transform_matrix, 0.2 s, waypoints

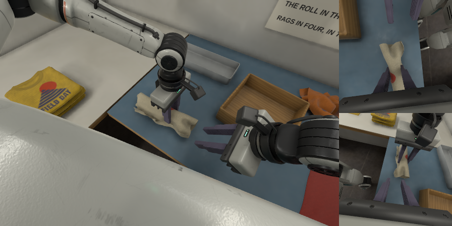R 328 -3 105, 20 55 -81, 97 -22 9, 39. L 395 125 46, 0 0 -100, -97 24 0, 35. Base. Head 22 58. Camera 134 26 510, 49 20 -85, 37 -93 0
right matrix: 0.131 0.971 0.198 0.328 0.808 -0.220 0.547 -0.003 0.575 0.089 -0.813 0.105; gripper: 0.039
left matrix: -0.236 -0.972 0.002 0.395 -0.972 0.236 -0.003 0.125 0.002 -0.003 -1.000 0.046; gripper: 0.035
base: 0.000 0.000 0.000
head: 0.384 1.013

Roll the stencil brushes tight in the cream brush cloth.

left matrix: -0.235 -0.972 0.001 0.396 -0.972 0.235 -0.001 0.125 0.001 -0.002 -1.000 0.058; gripper: 0.029
